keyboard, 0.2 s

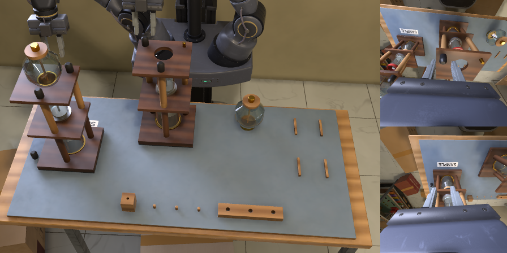R -431 974 1024, 0 96 -28, 100 0 2, 34. L -137 872 1011, -2 96 -26, 100 0 -8, 38. Base. Camera 1280, 0 80 60, 100 0 0

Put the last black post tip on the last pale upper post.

R> a29 f20 s19 k2 q8 L> d19 r27 w9
